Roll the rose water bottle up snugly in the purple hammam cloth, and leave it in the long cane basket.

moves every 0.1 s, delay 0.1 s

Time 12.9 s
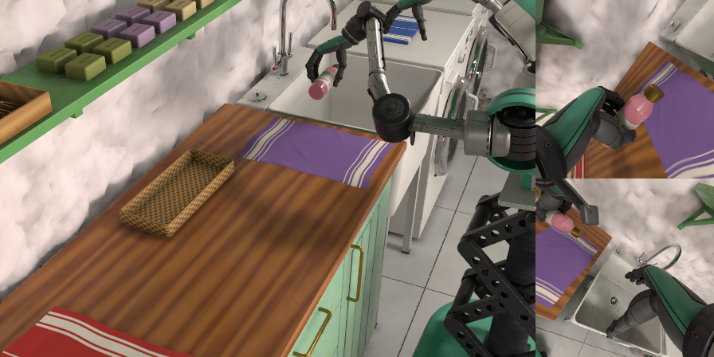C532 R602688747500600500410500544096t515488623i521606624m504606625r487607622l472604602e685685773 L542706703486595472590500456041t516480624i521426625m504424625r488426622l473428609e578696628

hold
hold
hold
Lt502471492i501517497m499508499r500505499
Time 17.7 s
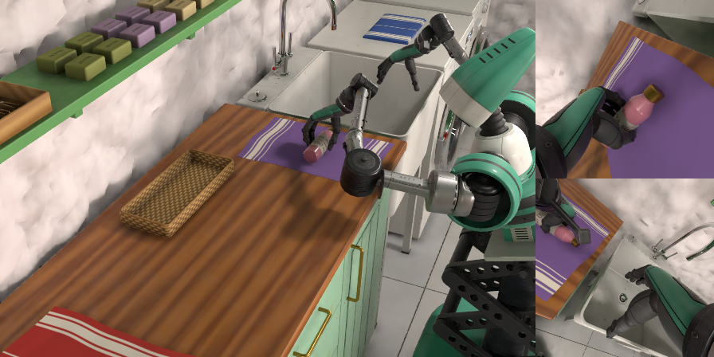C532 R601729746500600500410500544096t515488623i521606624m504606625r487607622l472604602e669737780 L541758704485595473587500451040t515481624i521426625m504424625r487426621l473428609e559731622

L500506500
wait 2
Rt500502501i500498501m500497500r500497500l500498501 L500507499t501478495i500513498m500506499r501503500
Rt500508501i500492501m500492500r500492500l500494503 Lt500492499i500504500m500502500r500501500
Rt500511501i500489501m500488500r500488500l500492504 L500506499t500501500i500499500m500499500r500499500l500499500
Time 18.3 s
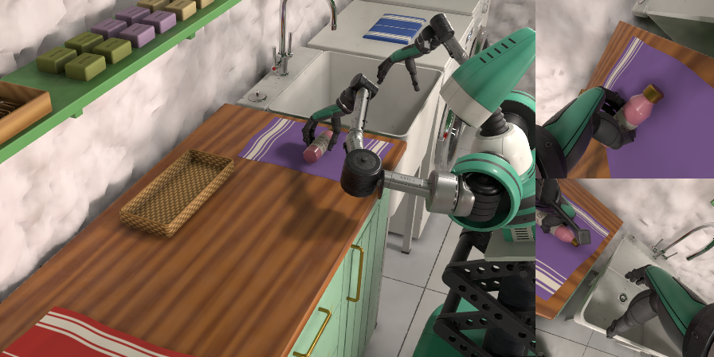C532 R601729746500600500410500544096t515489623i521604625m504605625r488605622l472603603e669737780 L541759704485595473587500451041t514481624i521426625m504424625r487425621l473428609e559732622

Rt500512500i500487500m500488500r500488500 Lt500502500i500498500m500498500r500499500l500498500
Rt500504501i500499500m500499500r500495500l501496502 Lt500503500i500497500m500497500r500498500l500497500
Rt500514501i500494501m500497500r500495500l501495502 Lt500503500i500496500m500497500r500497500l500497500
Rt500503500i500497500m500496500 Lt500507500i500494500m500494500r500494500l500493500
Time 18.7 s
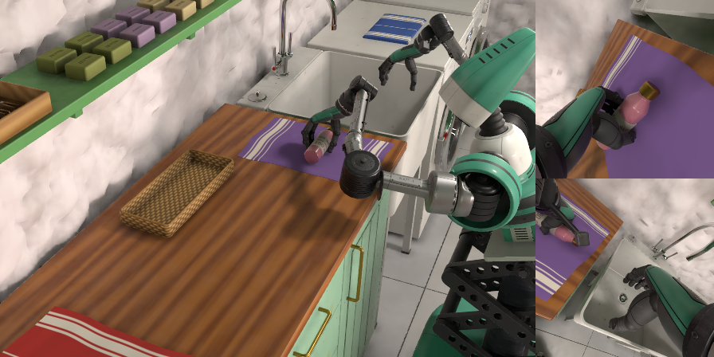C532 R601729746500600500410500544079t515501625i521594626m504595625r488593622l472596607e669737780 L541760704485595473587499451044t514482624i521424625m504422625r487423621l473426609e559732622

Rt500511500i500494500m500496500 Lt500511500i500489500m500489500r500489500l500486500
Rt501518498i500490500m500494500 Lt500512500i500489500m500489500r500489500l500486499
Rt500499500i500501500m500499500 Lt501508500m500494500
Rt500491500l500499501 Ll500496499
